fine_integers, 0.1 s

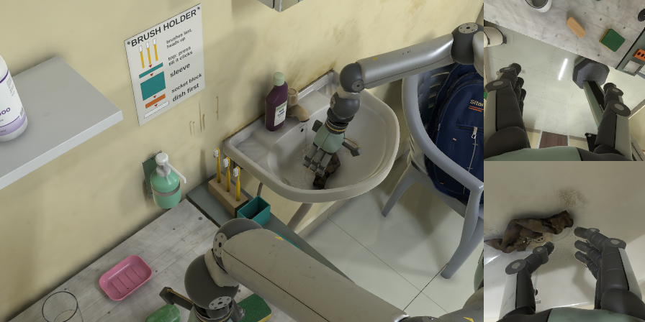R 580 -271 54, 13 11 -99, 6 99 12, 32, tips 0 -25 145, 23 24 147, 0 24 147, -23 24 147. L 460 447 338, 0 0 -100, 0 -100 0, 126, tips 0 76 145, 23 -74 147, 0 -74 147, -23 -74 147. Base. Camera 233 755 1259, 34 -57 -75, -85 -53 1
58041,-27072,5398,1041,30090,1771,3153,0,-2537,14471,2303,2351,14660,0,2386,14657,-2303,2405,14657,45988,44679,33817,31392,-1,-39,12610,0,7574,14486,2303,-7408,14653,0,-7408,14653,-2303,-7408,14653,0,0,0

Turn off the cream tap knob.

58693,-28692,6874,-2068,28630,1466,3211,0,-2560,14469,2303,2369,14658,0,2388,14592,-2303,2416,14651,45960,44611,33851,31407,-1,-20,12610,0,7574,14486,2303,-7410,14652,0,-7410,14652,-2303,-7410,14652,-1,1,1
